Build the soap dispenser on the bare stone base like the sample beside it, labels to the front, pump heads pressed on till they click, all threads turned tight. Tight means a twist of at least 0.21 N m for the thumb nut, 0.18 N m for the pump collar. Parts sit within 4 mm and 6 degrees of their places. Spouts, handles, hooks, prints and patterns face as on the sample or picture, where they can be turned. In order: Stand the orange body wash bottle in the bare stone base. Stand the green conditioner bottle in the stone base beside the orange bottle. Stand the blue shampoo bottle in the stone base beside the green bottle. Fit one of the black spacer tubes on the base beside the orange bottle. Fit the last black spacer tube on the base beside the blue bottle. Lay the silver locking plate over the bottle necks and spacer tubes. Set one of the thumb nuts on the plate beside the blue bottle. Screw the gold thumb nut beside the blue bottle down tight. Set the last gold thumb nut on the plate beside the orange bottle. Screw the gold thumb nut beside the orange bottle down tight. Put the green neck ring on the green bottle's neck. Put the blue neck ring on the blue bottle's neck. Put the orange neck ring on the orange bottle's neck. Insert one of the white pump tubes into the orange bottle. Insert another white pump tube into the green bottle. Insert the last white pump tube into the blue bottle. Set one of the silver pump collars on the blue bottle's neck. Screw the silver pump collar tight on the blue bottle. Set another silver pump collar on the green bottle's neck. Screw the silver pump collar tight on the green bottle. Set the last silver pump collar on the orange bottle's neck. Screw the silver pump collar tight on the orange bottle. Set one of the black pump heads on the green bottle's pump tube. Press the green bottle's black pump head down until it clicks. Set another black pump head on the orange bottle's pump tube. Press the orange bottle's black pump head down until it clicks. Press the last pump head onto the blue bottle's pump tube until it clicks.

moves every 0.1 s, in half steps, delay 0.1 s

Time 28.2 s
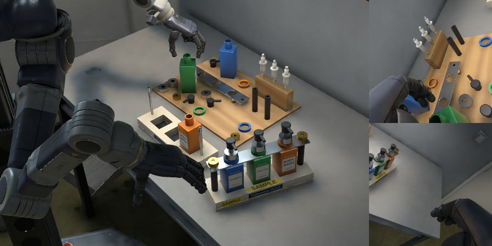C539 R477693442500600500592500540096t515488623i521606624m504606625r487607622l472604602e407698447 L480752652500600500400501509063t515492625i524415625m507414625r490460566l478461559e383677681

L498536499
L497530501
L497522501t500496500i500504500m500504500
Lt500495500i500505500m500505500
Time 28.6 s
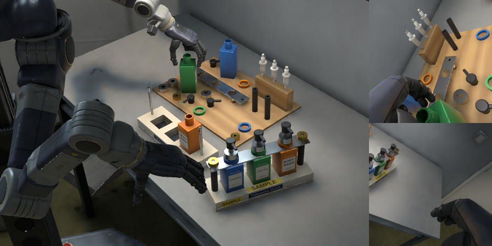C539 R477693442500600500592500540096t515488623i521606624m504606625r487607622l472604602e407697447 L479760652500600500400500509063t515492625i524415625m507414625r490460566l478461559e384682679

L497500501500498500500i500505500m500505500
Lt499496500i500505500m500505500
L500500500500500500500t499496500i500505500m500505500
L500500500500502500500t500496500i500505500m500505500
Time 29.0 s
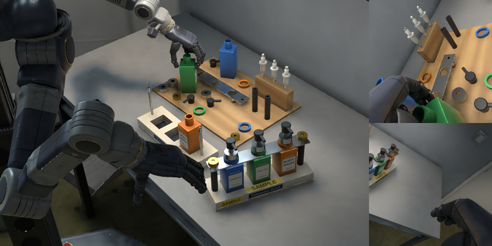C539 R477693441500600500592500540096t515488623i521606624m504606625r487607622l472604602e407697447 L479762652500600500400500508050t515487625i524421626m507421626r490460566l478461559e384683679

Lt500496500i500505500m500505500
Li499502499m500502499
Lt501484498i499507499m499507498r500499498l500499498
Lt502473494i498511498m499511496r500500497l501500497
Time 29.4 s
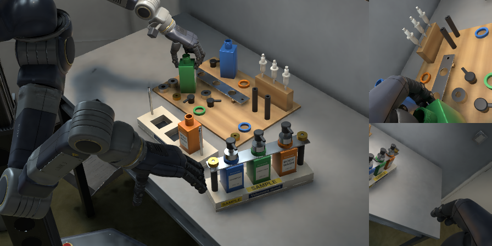C539 R477693442500600500592500540096t515488623i521606624m504606625r487607622l472604602e407697447 L480762652500600500400500509047t515486625i524424625m507424626r490460566l478461559e384682679

Lt502471493i499513498m499513496r500500497l501499497
L498494499t502470493i499516497m500515496r500500497l501499498
L497474498501502498500t502471493r500500497l501500498e502478508
L497452493501508498500r500500497l500500498e503456517
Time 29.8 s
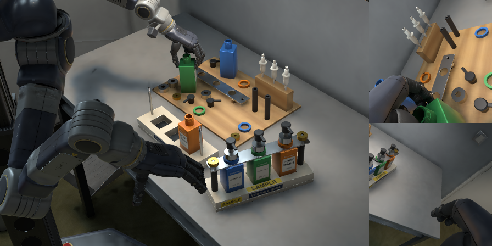C539 R477693442500600500592500540096t515488623i521606624m504606625r487607622l472604602e407697447 L480761652500600500400500509044t515483624i524424625m506424625r490460562l479460556e384682679

L495442475500526500500r500500497l500500498e516434523
L492444455500544500500e536412525
L490464444500556500500r500499497l500499498e546426518
L489484442499560502500e540470506
